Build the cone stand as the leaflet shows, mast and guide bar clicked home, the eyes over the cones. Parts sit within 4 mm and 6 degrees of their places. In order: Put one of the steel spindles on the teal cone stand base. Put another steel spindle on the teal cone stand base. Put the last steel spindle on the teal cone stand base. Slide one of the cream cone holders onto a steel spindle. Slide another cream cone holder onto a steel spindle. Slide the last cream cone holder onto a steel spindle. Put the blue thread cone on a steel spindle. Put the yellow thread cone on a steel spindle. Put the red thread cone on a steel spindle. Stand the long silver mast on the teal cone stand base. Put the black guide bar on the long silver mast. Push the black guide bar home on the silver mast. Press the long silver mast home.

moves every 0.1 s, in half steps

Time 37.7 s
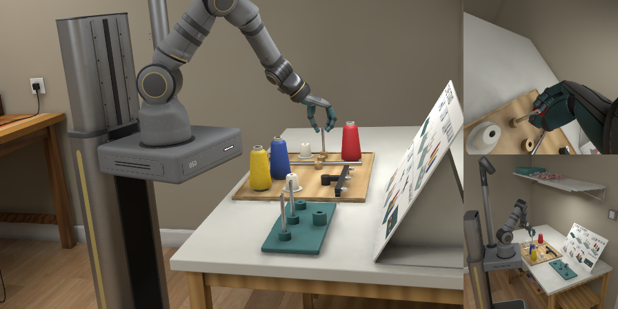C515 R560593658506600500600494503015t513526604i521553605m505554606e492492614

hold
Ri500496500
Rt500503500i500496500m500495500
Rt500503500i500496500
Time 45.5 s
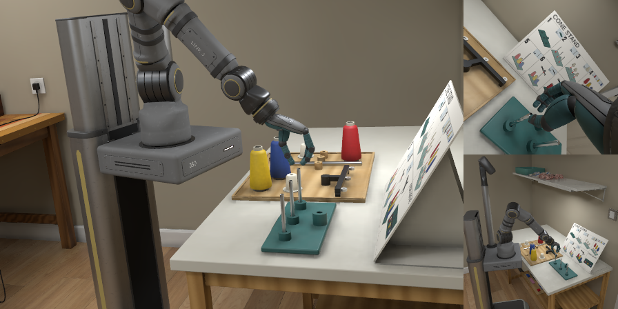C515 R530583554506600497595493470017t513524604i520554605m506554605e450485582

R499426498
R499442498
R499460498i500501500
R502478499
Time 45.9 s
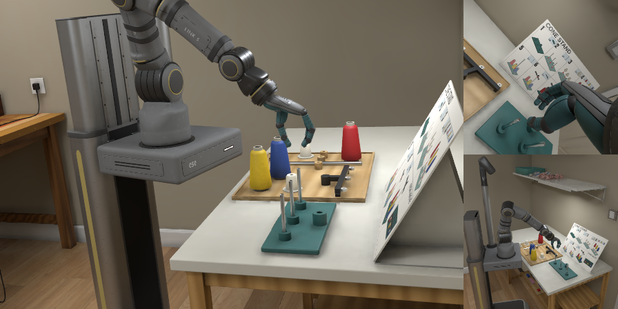C515 R530574554506600497595493470024t513521604i520557605m506558605e444483587

hold
hold
hold
hold
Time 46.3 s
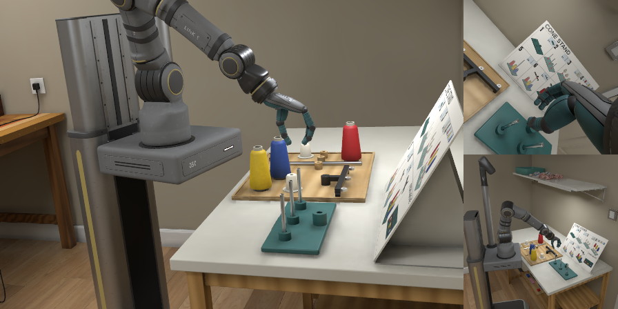C515 R530573554506600497595493470024t513521604i520557605m506558605e443483587

hold
hold
Ri500501500
Rt499495501i500507502m499503501
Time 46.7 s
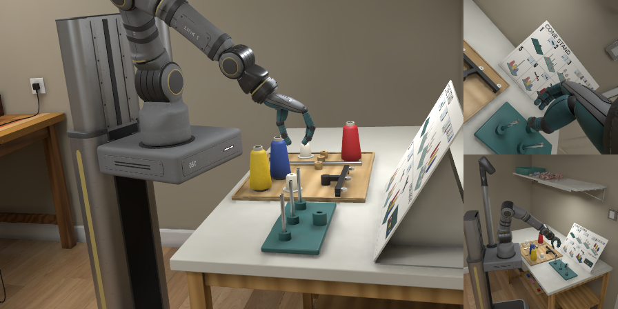C515 R530573554506600497595493470024t513521604i520558605m506558605e443483587

Rt499485502i499517502m499512502
Rt500475500i498523500m499523501
Rt500473498i498524498m498527500
Ri498517497m498521498
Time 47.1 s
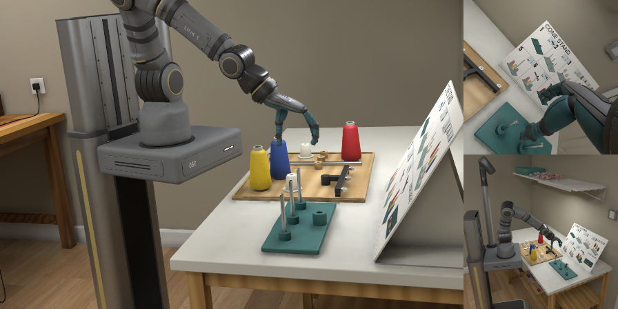C515 R530573554506600497595493470074t513496605i518583606m504582607e443483587

hold
hold
hold
hold
hold
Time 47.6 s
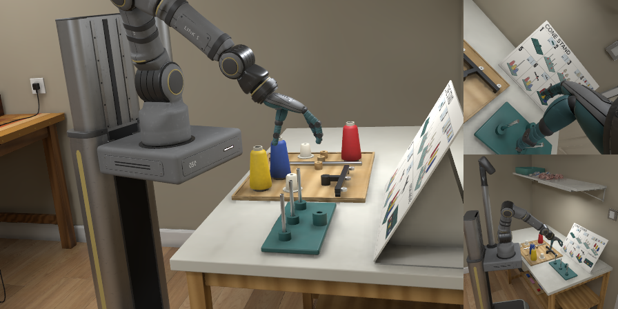C515 R530573554506600497595493470080t512490603i518589604m503589605e443483587

Re491506491
hold
Re481512480
Re480516477
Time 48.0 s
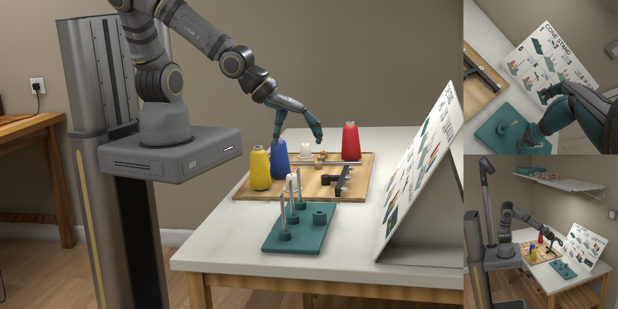C515 R530573554506600498595493470080t512490603i518589604m503589605e442484586

Re474520470
Re473522469
Re472526465
Re467534461
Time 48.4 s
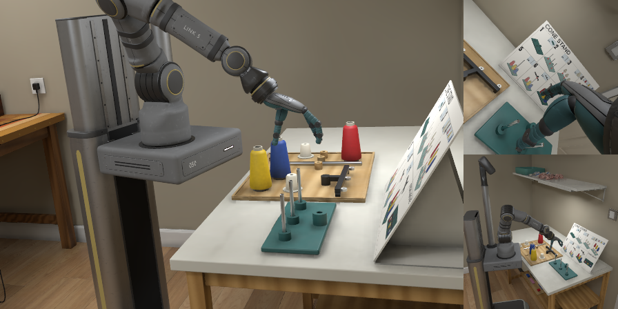C515 R530573554506600498595493470080t512490603i518589604m503589605e438487580

R500500500e461546452
Rt500502500i500498500m500497500e458556447
R503492505t500507501i500493501m500492500
R506486513t500512501i500488501m500487500
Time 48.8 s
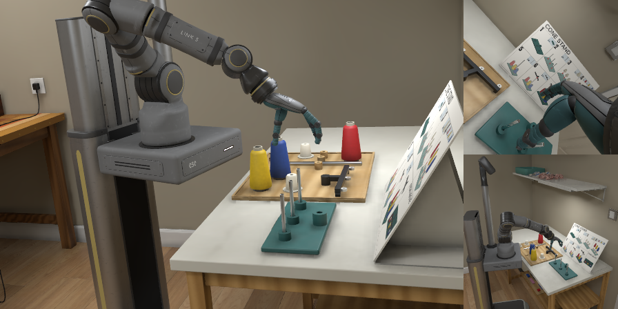C515 R530573555507600498595493470080t513492604i517586605m503586605e431495573

R516478537500498500500t500515501i500486501m500487501
R527476563t500510500i500491500m500492500e520478517
R536478591501494502500t500505500i500497500m500499500e535468525
R539484610501492502500m500499500e545462531
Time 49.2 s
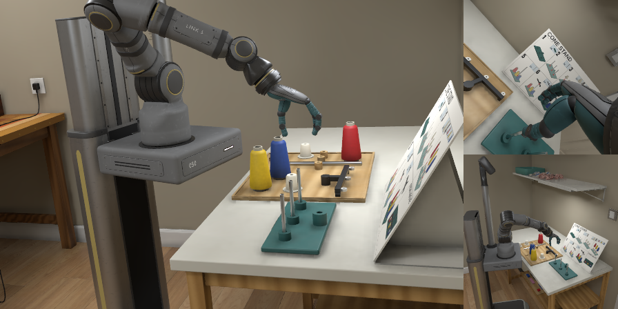C515 R534569563506600498595493471056t513505604i517574605m503575605e434492575

R539492624501490502500t500502500i501500500
R537500629501488502500t500507500i500497500m500497500
R535506630502486504500t500501500i500499500m500498500
R533512629502486504500t500501500i500499500m500499500
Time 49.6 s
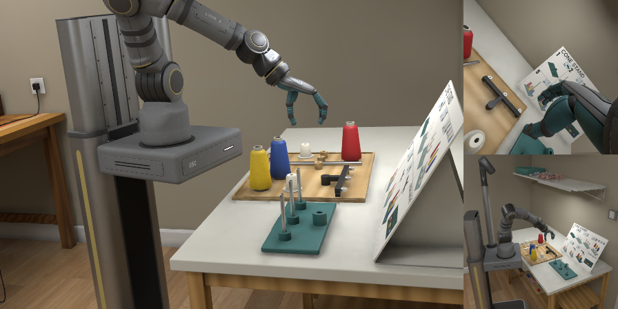C515 R540569585505600498597495477051t513509605i518572605m503573605e443485582

R528518629502486504500t500505500i500496500m500497500
R526522630501486502500t500501500i500499500m500499500
R522526630501486502500t500505500i500497500m500498500e567474590
R519528629503486501500t500497500i500501500e565484577
